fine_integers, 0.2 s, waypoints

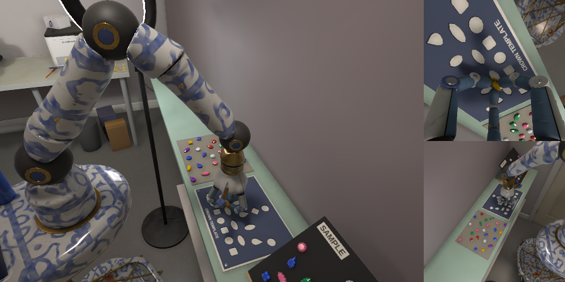R 405 -261 872, -1 0 -100, 3 100 0, 15, tips 0 -15 132, 14 8 132, -14 7 133. Base. Camera 43 -568 1467, 55 58 -60, 73 -68 1
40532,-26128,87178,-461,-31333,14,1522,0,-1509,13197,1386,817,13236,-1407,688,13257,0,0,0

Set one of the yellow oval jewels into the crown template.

40565,-26268,86156,-467,-31334,22,64,0,-1259,13048,899,526,12925,-807,788,12957,9,-1,0
